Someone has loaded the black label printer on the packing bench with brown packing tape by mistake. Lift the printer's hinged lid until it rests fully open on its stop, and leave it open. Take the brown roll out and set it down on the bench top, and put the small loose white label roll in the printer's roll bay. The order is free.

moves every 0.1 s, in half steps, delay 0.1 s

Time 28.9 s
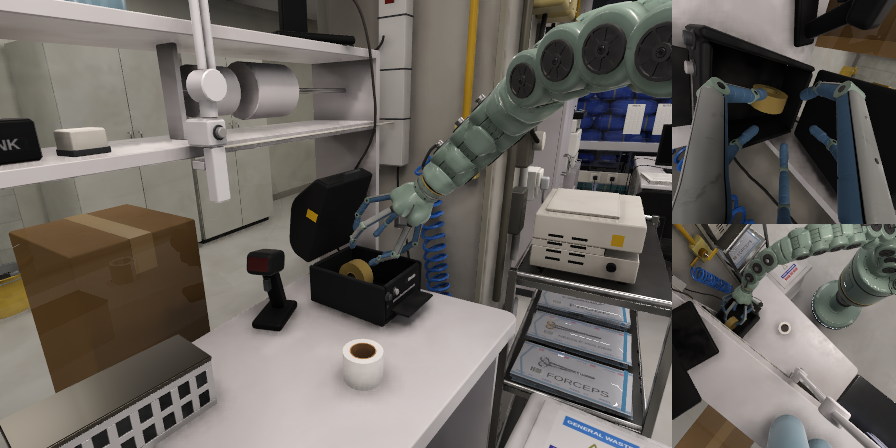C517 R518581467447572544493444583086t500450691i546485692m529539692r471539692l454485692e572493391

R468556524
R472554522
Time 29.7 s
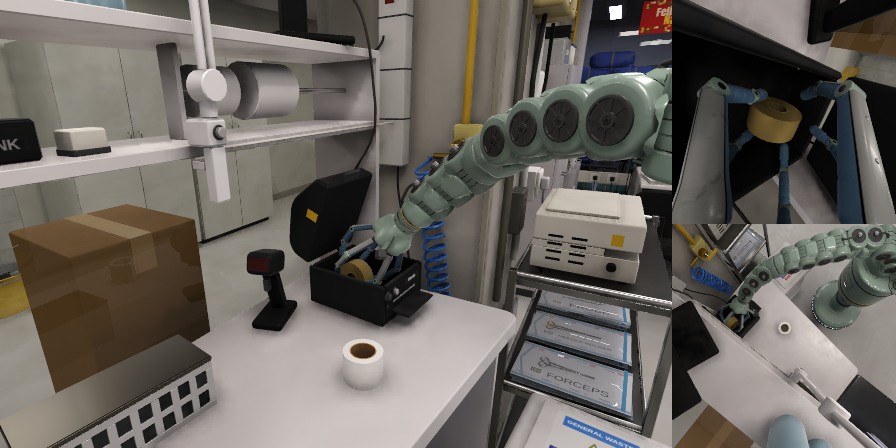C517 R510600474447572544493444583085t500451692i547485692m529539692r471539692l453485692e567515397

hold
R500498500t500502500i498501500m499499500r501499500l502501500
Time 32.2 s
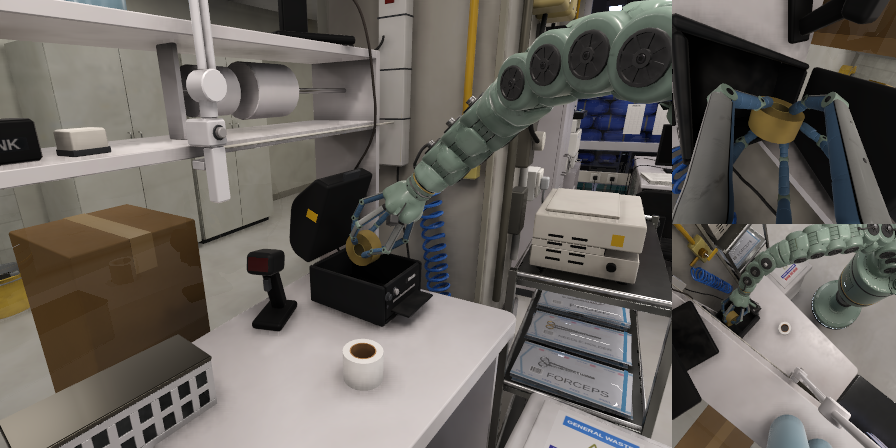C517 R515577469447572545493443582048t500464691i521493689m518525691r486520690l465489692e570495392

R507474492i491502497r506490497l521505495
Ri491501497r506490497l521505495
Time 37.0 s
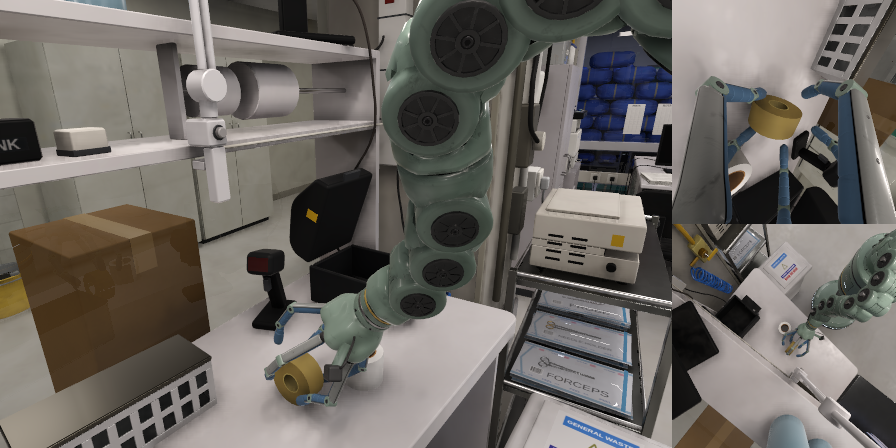C517 R483602386443572539486444582090t500449691i549484692m530541691r470541691l451484692e521497335

R555444492500494498500e539454491
R578462508498490498500e553468516
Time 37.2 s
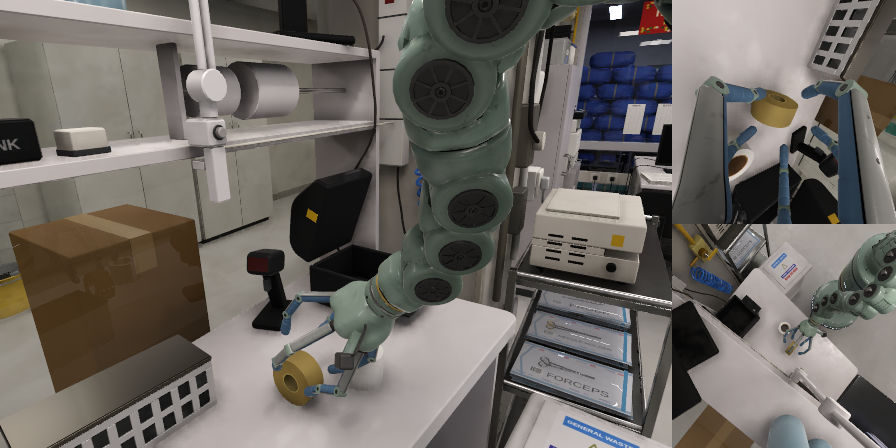C517 R487595384443572539485444581090t500449691i549484692m530541691r470541691l451484692e524491333

R592484525498484496500
R598498534498482496500
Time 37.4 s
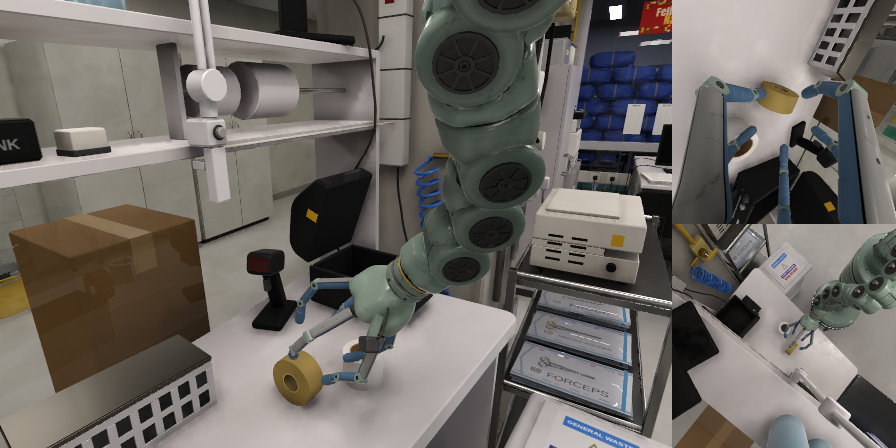C517 R495591384442573537482444581090t500449691i549484692m530541691r470541691l451484692e529487334

R598504536498482496500
R592506531498484498500
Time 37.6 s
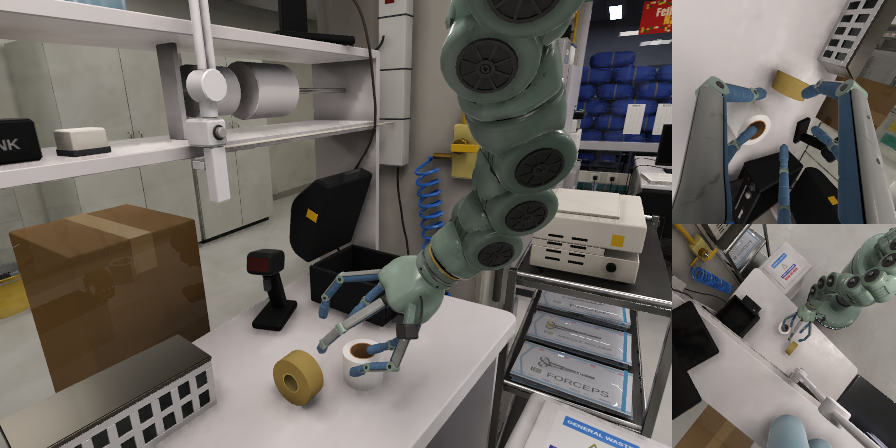C517 R505590388441574533475445580090t500449691i549484692m530541691r470541691l451484692e536487340

R572506524498486498500e562504555
R551504518498490498500e549500546
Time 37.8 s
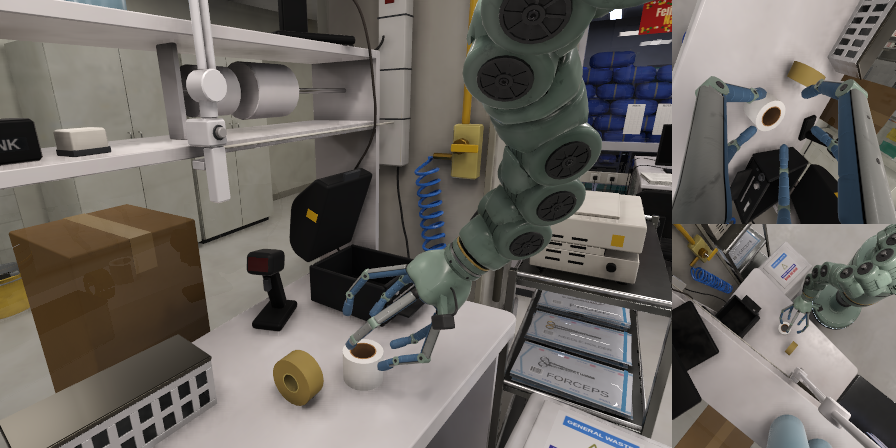C517 R515591391440575528470446579090t500449691i549484692m530541691r470541691l451484692e543489346

R527502512
hold
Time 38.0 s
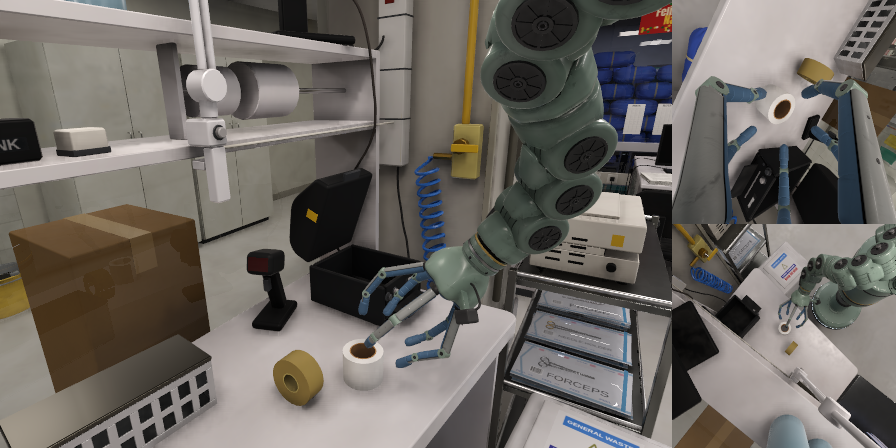C517 R521592393439575525466447578090t500449691i549484692m530541691r470541691l451484692e548489351

R500500500500500500500
hold
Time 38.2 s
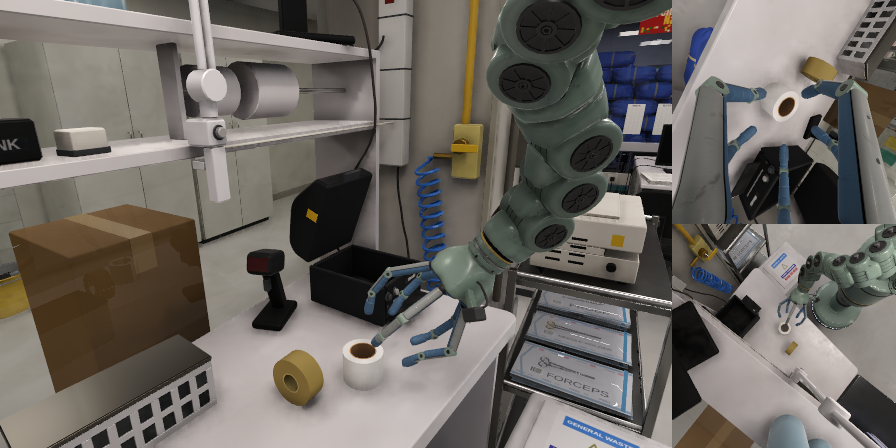C517 R522592393440576525466447578090t500449691i549484692m530541691r470541691l451484692e549489352

hold
R492514503
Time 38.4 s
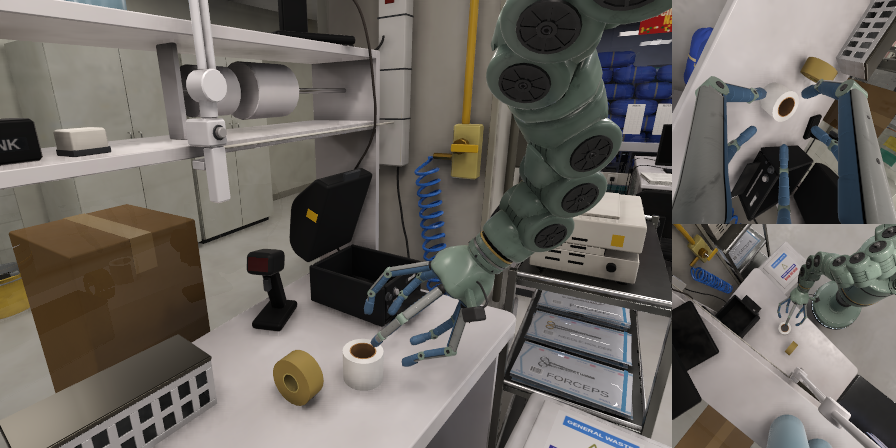C517 R522592393440576525466447578090t500449691i549484692m530541691r470541691l451484692e549489352

R481530509
R473542512
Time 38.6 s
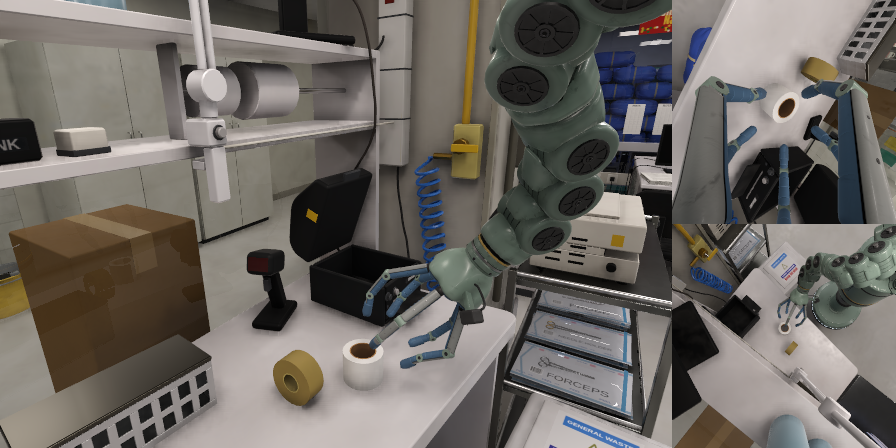C517 R521594393439576525466447578090t500449691i549484692m530541691r470541691l451484692e549490353

R469550514
R469548512
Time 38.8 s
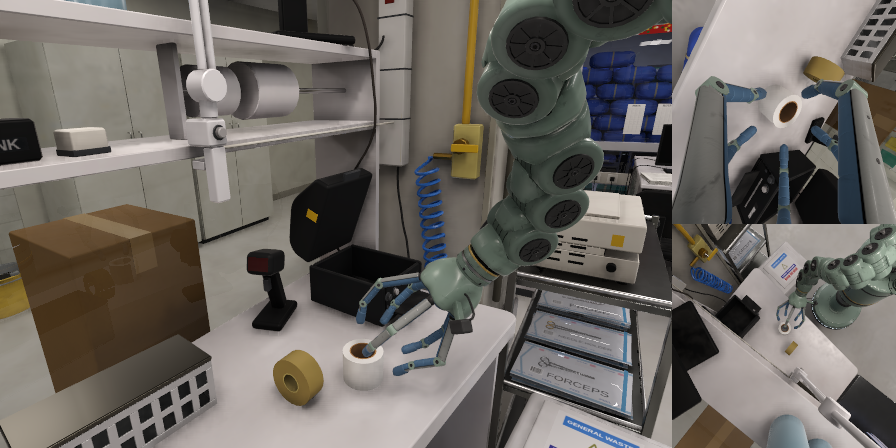C517 R518599395439576525466447578090t500449691i549484692m530541691r470541691l451484692e548493355

R475540510
R481534507
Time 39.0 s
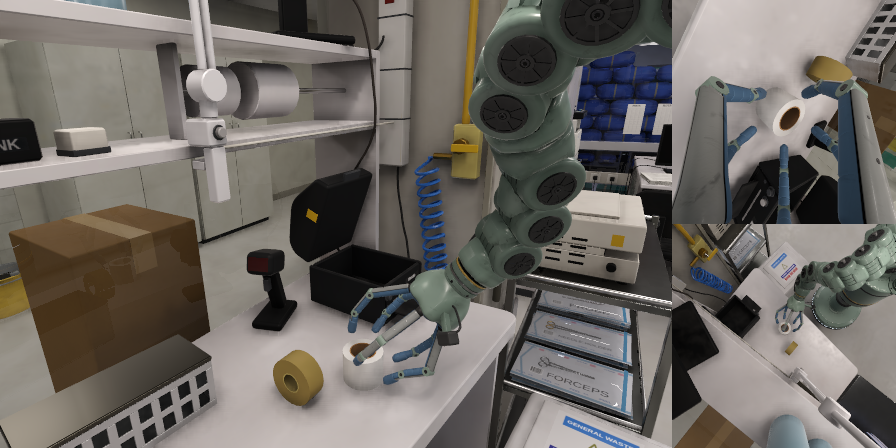C517 R515604396439576525466447578090t500449691i549484692m530541691r470541691l451484692e547497357

R483528507
R490516505
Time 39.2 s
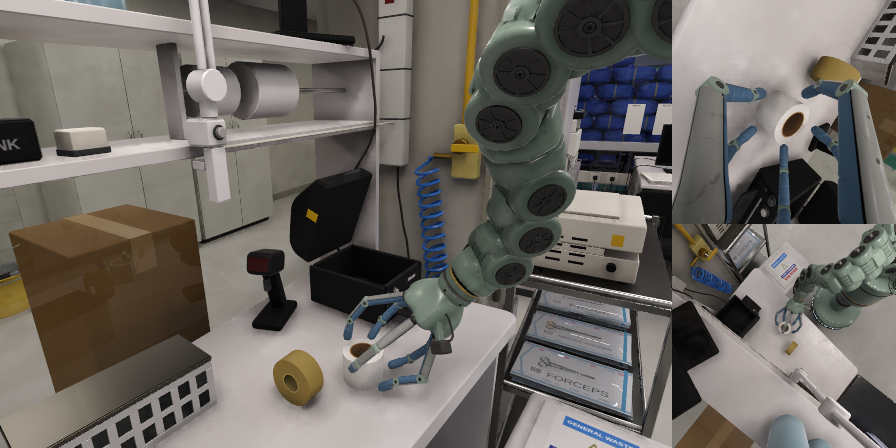C517 R513607397439576525466447578090t500449691i549484692m530541691r470541691l451484692e547500359

hold
hold
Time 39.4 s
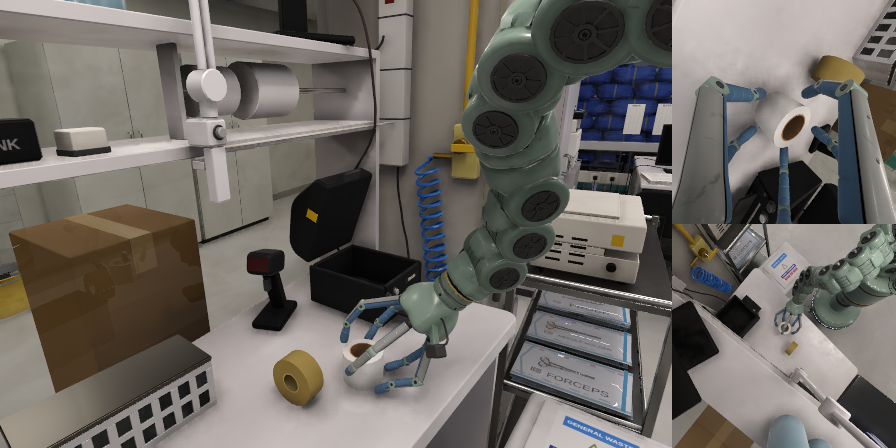C517 R512608397439576525466447578090t500449691i549484692m530541691r470541691l451484692e546502360

Rt500502500i498501500m499499500r501499500l502501500
Rt500507500i493502500m496494500r504494500l507502500
Rt500512500i489504500m493490500r507490500l512504500
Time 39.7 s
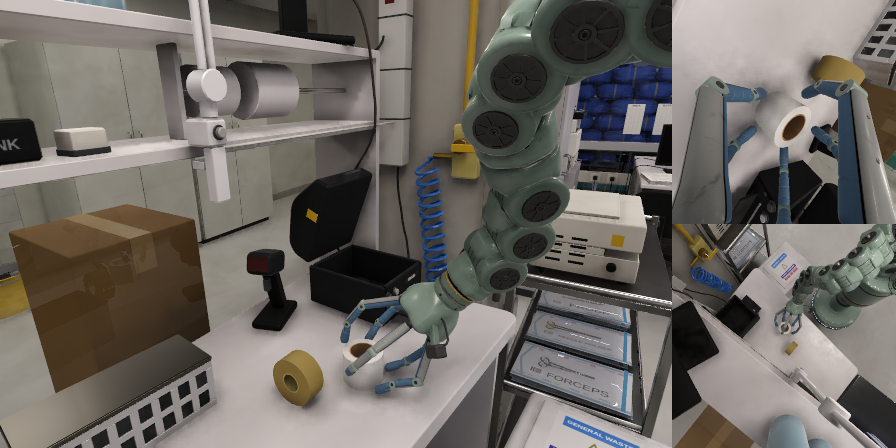C517 R512609397439576525466447578090t500449691i549484692m530541691r470541691l451484692e546502360

Rt500512500i488504500m493490500r507490500l512504500
Rt500512500i489504500m493490500r507490500l511504500
